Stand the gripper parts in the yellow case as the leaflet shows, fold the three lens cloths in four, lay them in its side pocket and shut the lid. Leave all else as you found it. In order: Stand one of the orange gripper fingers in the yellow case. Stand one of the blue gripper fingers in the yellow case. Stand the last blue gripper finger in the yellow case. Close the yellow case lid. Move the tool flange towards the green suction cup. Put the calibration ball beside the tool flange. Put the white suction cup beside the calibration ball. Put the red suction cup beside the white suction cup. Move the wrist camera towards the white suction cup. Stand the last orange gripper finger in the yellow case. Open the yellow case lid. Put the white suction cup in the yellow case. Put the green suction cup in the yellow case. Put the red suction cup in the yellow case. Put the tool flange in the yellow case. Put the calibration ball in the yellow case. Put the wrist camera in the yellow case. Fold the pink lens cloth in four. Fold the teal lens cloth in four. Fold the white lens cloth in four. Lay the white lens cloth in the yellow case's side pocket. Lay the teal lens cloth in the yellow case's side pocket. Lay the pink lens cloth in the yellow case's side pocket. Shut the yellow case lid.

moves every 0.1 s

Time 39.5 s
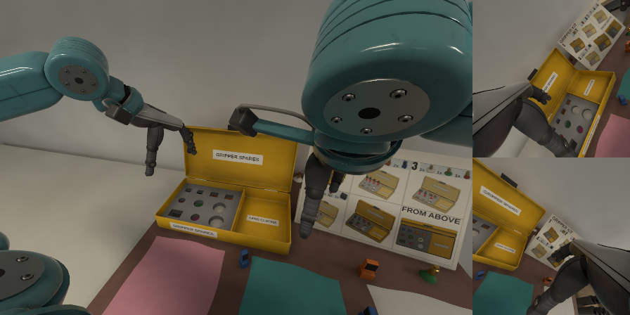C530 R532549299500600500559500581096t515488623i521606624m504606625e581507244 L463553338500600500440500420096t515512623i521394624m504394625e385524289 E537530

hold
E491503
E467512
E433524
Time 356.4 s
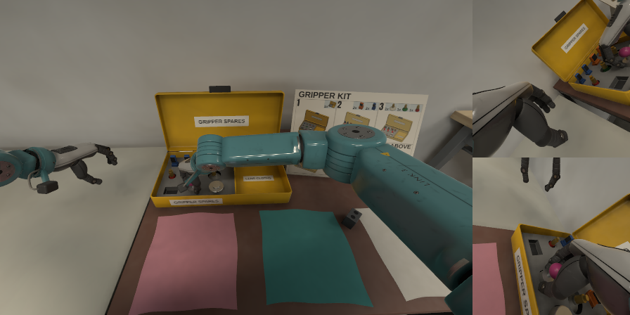C541 R465612341499600499433500574023t515526624i521566625m503562625e555554314 L404594341507596526474527407050t515486625i521421626m504420626e378521244 E486541

Rt500498500i500503500m500503500
Rt500493500i500508500m500511500
Rt500492500i500509500m501512500
Rt500493500i500509500m501511500
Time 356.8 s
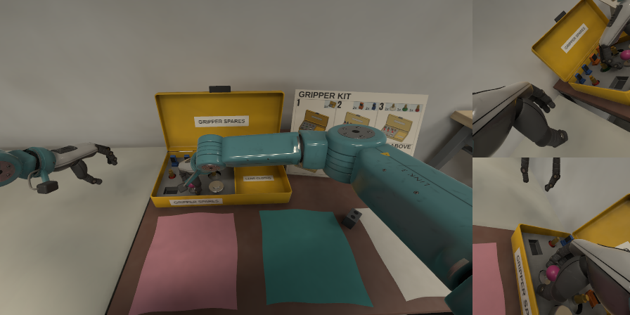C541 R465612341499600499433500574038t515520624i521573625m504573625e555554314 L404594341507596526474527407050t515486625i521421626m504420626e378521244 E486541

Rt500495500m501507500
Rt500499500
Rt500502500
Rt501510499i500495500m500498500
Rt501519496i499489498m500494499
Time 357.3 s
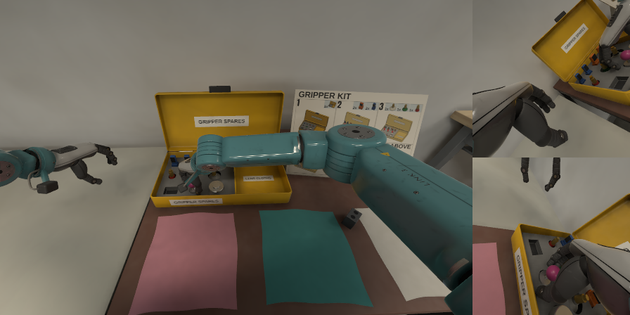C541 R465612341499600499433500574041t515520624i521576625m505577625e555554314 L404594341507596526474527407050t515486625i521421626m504420626e378521244 E486541

Rt502526493i499483496m500491498
Rt499494502i500501501m500498501
Rt499484504
Rt499481503i501510502
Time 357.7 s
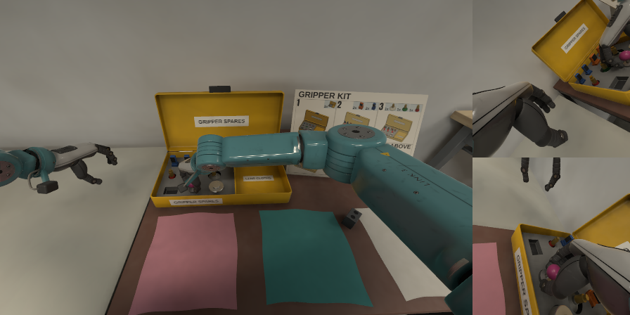C541 R465612342499600499433500574029t515526624i521570625m505572625e555554314 L404594341507596526474527407050t515486625i521421626m504420626e378521244 E486541

Rt500491501i500504501
Rt500495500i500503500m499501500
hold
Rt500499500i500501500
Rt500501500
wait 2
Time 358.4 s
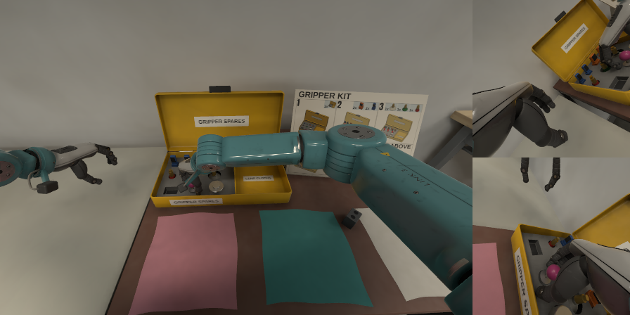C541 R465612341498600499433500574040t515518625i521574626m504573625e555554314 L404594341507596526474527407050t515486625i521421626m504420626e378521244 E486541

R500489500t500502500
R501476500i500499500e503484503
R506464500t500502500e508477504
R514462500e515478503
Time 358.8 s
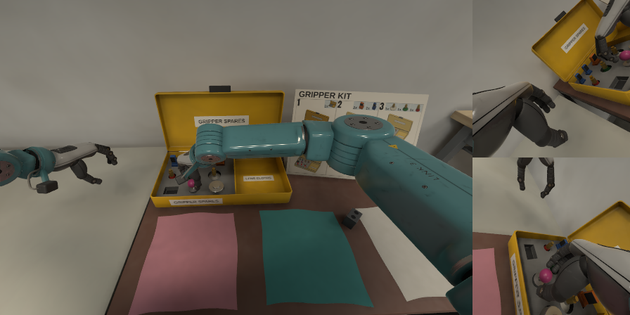C541 R466603341499600499433500574038t515520625i521573626m504573625e556548315 L404593341507596526474527407050t515486625i521421626m504420626e378521244 E486541

R527471500501500499500e527483501
R540483500e539489498
R547491499e544494495
R548495498500499499500e545496492
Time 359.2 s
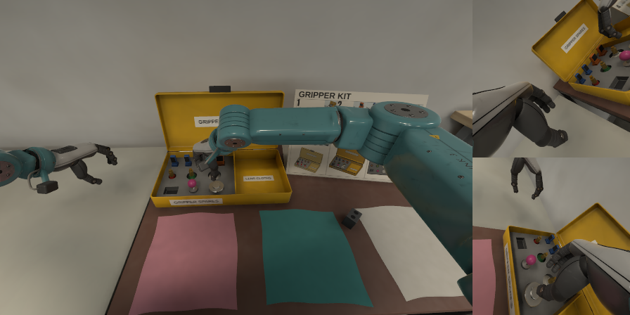C541 R481595341499600500433499574038t515520625i521573626m504573625e571543315 L404594341507596526474527407050t515486625i521421626m504420626e378522244 E486541

R547498497e545498489
R547500497500500499500t500498500i500503500m500503500e545499486
R548501497t500496500i500504500m500504500e544499483
R548502497e543499480
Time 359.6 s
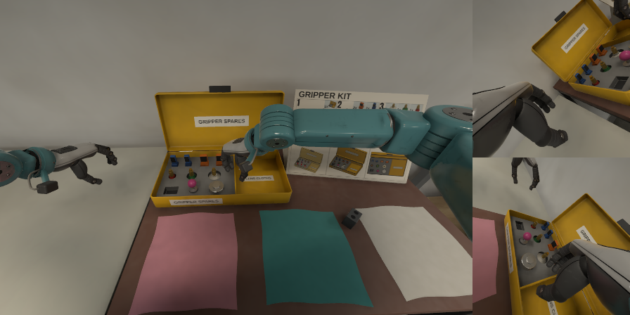C541 R502594340500600501432499574042t515519625i521576626m504575625e591542309 L404594341507596526474527407050t515486625i521421626m504420626e378521244 E486541

R548501497e543499476
R548501496e541498473
R547501496
R547502497
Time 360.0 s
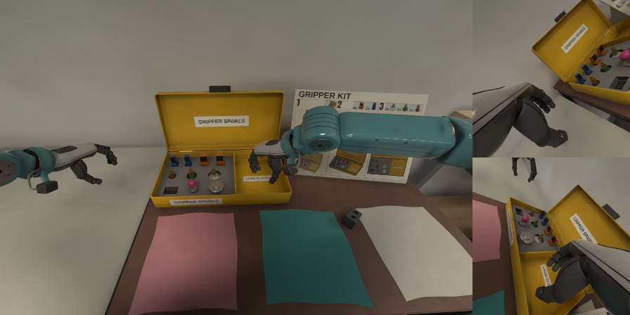C541 R522594339500600501432499574045t515517625i521577626m504577625e608542298 L404594341507596526474527407050t515486625i521421626m504420626e378521244 E486541

R548502497
R548501496
R547501493
R546502490
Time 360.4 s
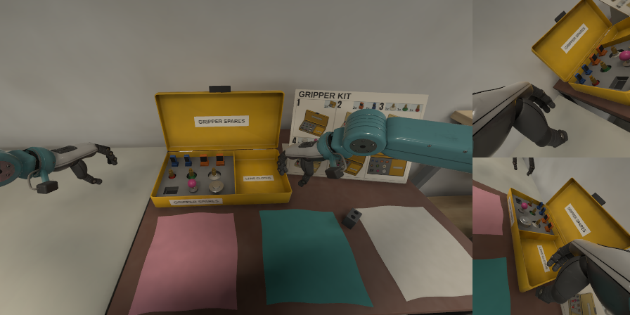C541 R543595337500600501432500574045t515517625i521577626m504577625e622542282 L404594341507596526474527407050t515486625i521421626m504420626e378521244 E486541

R544504485
R543505480
R542505477
R541505477
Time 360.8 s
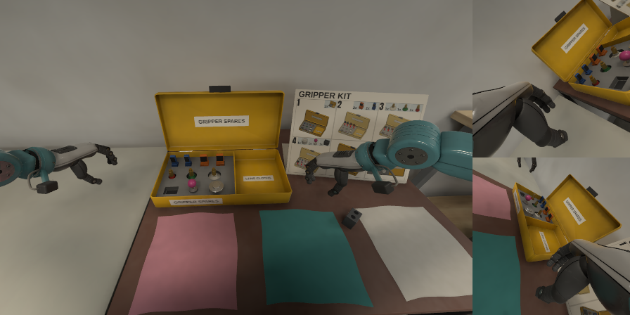C541 R561597329500600501432500574045t515517625i521577626m504577625e631540263 L404594341507596526474527407050t515486625i521421626m504420626e378521244 E486541

R541506477e512498452
R540506477
R535509480
R529513484
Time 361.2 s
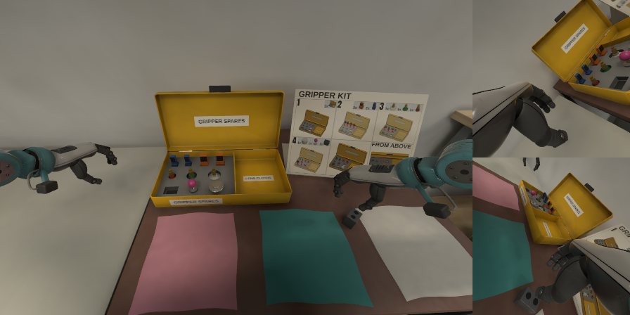C541 R578600320500600501432500574045t515517625i521577626m504577625e635539244 L404593341507596526474527407050t515486625i521421626m504420626e378521244 E486541

R517517491
R506518497
R501511500
hold
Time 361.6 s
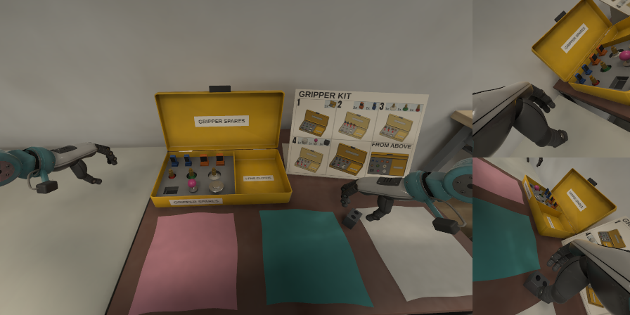C541 R583606317500600500432500574045t515517625i521577626m504577625e635538241 L404594341507596526474527407050t515486625i521421626m504420626e378521244 E486541

hold
hold
R499501500
hold
R500500500
